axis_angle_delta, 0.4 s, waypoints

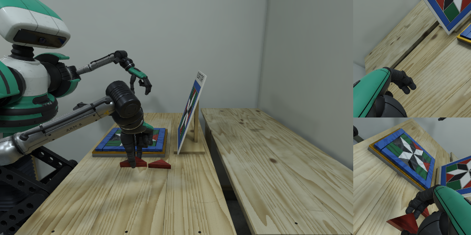R 497 -217 873, 4 3 -100, 1 100 3, 26, tips 15 26 124, 24 67 125, 6 66 125, -10 42 56, -22 41 51. L 409 430 954, 0 0 -100, -98 17 0, 60, tips 15 -9 124, 24 -84 125, 7 -85 126, -10 -40 66, -21 -39 59. Base. Camera 616 -785 1155, -1 96 -27, 100 1 0

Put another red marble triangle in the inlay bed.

right position: -2.1 10.0 1.0; rotation: 0.80 -0.51 0.32 2.1; gripper: 1.2; thumb: 0.1 1.2 -0.3; index: -0.1 -0.6 -0.2; middle: 0.0 -0.6 -0.2; ring: 0.0 0.2 -0.1; little: 0.0 0.0 0.0
left position: 0.0 -0.1 0.0; rotation: -0.81 -0.40 -0.43 0.3; gripper: 6.0; thumb: 0.0 0.0 0.0; index: 0.0 0.0 0.0; middle: 0.0 0.0 0.0; ring: 0.0 0.0 0.0; little: 0.0 0.0 -0.1
base: 0.0 0.0 0.0
